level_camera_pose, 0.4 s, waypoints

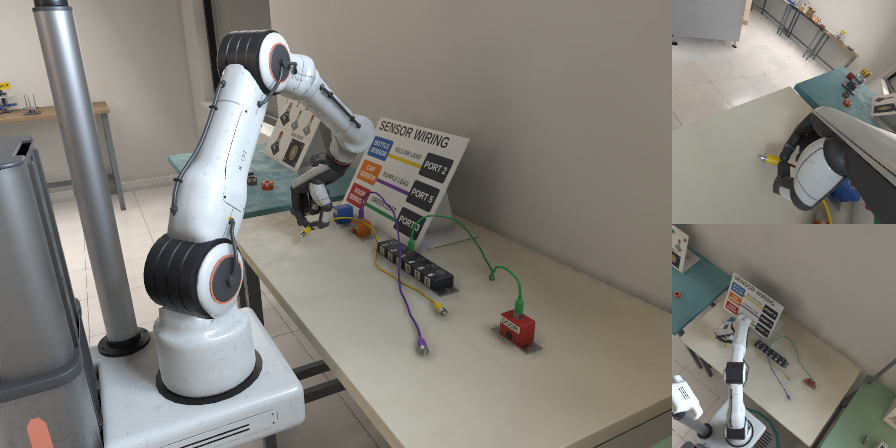R -86 495 1281, -2 99 -10, -72 5 69, 0, tips 24 54 155, 27 75 157, 10 62 96, -14 58 86, -30 57 78. Base. Camera 529, -2 35 94, 100 4 0
R478624570498599490428505569000t500500500i500500500m500500500r500500500l500500500 B500500500

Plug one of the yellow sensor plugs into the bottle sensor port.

R481612575525596488438525575001t502508497i501493496r500500501l501500501
